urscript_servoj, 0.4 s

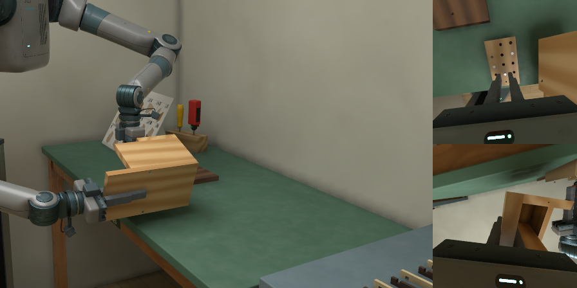R joints -19 15 5 95 122 -43 91, 500 -234 117, 80 60 2, -57 75 35, 18. L joints 71 16 -115 112 60 -71 143, 412 16 81, 0 0 -100, 61 -79 0, 20. Torso joints 880. Base. Camera 812 -1563 599, -8 97 -25, 100 9 3
servoj([-0.3238, 0.2697, 0.0959, 1.6648, 2.1240, -0.7452, 1.5901]) # right
rq_move(219) # right
servoj([1.2381, 0.2734, -2.0005, 1.9481, 1.0536, -1.2384, 2.4925]) # left
rq_move(215) # left
set_torso([0.880])
set_base([0.000, 0.000, 0.0000])

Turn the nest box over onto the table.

servoj([-0.3425, 0.2759, 0.0123, 1.5513, 2.3150, -0.7535, 2.0161]) # right
rq_move(255) # right
servoj([1.2387, 0.2737, -2.0003, 1.9501, 1.0535, -1.2394, 2.4938]) # left
set_base([0.000, 0.000, -0.0006])
